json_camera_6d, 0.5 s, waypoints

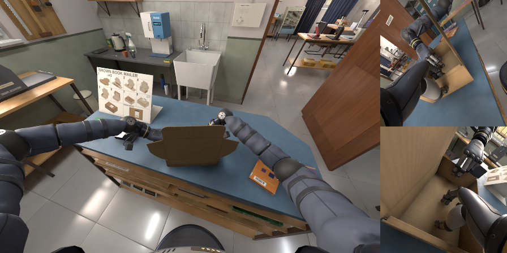R 55 122 681, -1 81 59, -100 3 -5, 52, tips 15 14 125, 24 80 125, 6 81 125, -10 40 66, -21 39 60. L -111 114 644, 24 67 70, -97 19 15, 7, tips 14 -37 123, 22 -59 124, 3 -59 124, -10 -43 56, -22 -42 50. Base. Head 0 46. Camera 591, 0 -70 -72
{"right": {"position": [0.055, 0.122, 0.681], "rotation": [0.055, 0.591, -0.804, -0.998, 0.025, -0.050], "gripper": 0.052, "thumb": [0.015, 0.014, 0.125], "index": [0.024, 0.080, 0.125], "middle": [0.006, 0.081, 0.125], "ring": [-0.010, 0.040, 0.066], "little": [-0.021, 0.039, 0.060]}, "left": {"position": [-0.111, 0.114, 0.644], "rotation": [0.031, 0.714, -0.700, -0.971, 0.188, 0.149], "gripper": 0.007, "thumb": [0.014, -0.037, 0.123], "index": [0.022, -0.059, 0.124], "middle": [0.003, -0.059, 0.124], "ring": [-0.010, -0.043, 0.056], "little": [-0.022, -0.042, 0.050]}, "base": [0.000, 0.000, 0.000], "head": [-0.001, 0.800]}

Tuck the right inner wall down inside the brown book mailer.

{"right": {"position": [0.058, 0.130, 0.689], "rotation": [0.050, 0.579, -0.814, -0.999, 0.038, -0.033], "gripper": 0.052, "thumb": [0.016, 0.014, 0.125], "index": [0.024, 0.079, 0.125], "middle": [0.005, 0.082, 0.128], "ring": [-0.010, 0.040, 0.065], "little": [-0.021, 0.039, 0.060]}, "left": {"position": [-0.111, 0.115, 0.649], "rotation": [0.033, 0.710, -0.704, -0.983, 0.150, 0.104], "gripper": 0.000, "thumb": [0.020, -0.065, 0.109], "index": [0.020, -0.042, 0.117], "middle": [0.005, -0.044, 0.116], "ring": [-0.010, -0.043, 0.056], "little": [-0.021, -0.042, 0.051]}, "base": [0.000, 0.000, 0.001], "head": [-0.002, 0.800]}
